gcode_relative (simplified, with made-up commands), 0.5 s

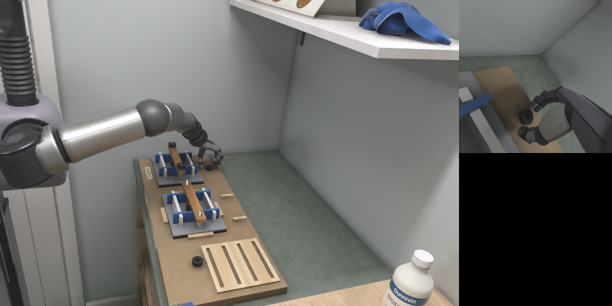R 574 167 50, 1 0 -100, 98 18 1, 39, tips 12 14 104, 20 65 105, 5 65 105, -8 34 55. Base. Camera 236 -925 679, 31 84 -45, 95 -31 9

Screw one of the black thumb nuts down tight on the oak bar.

G91 G1 X0.2 Y0.0 Z-5.4 A0.0 B0.0 C0.0 S30.2
M100 (thumb) 0.5 2.6 -0.5
M100 (index) 0.2 -1.0 -0.7
M100 (middle) 0.0 1.1 -0.2
M100 (ring) 0.0 0.0 -0.3
